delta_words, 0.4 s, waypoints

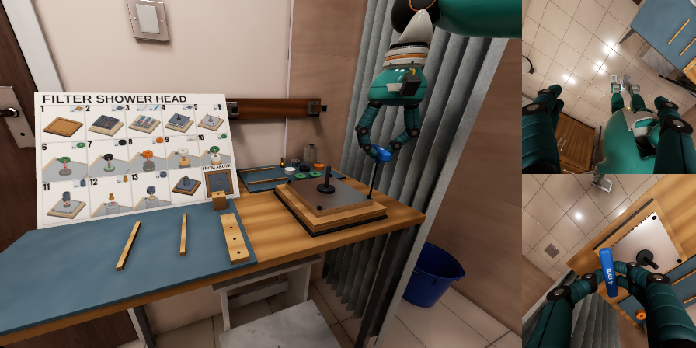R 246 98 375, -1 100 1, -95 -1 30, 10, tips 0 -13 145, 12 13 146, -12 15 146. L -298 -137 -91, 0 100 0, 62 0 78, 126, tips 0 75 145, 12 -74 147, -12 -74 147. Base. Head -52 22. Camera 252, 0 37 93, 100 0 0

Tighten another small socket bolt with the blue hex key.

R right 2 up 3 near 1 ccw 7 close 10t500519491i500488495m500481492 L right 0 B500500500
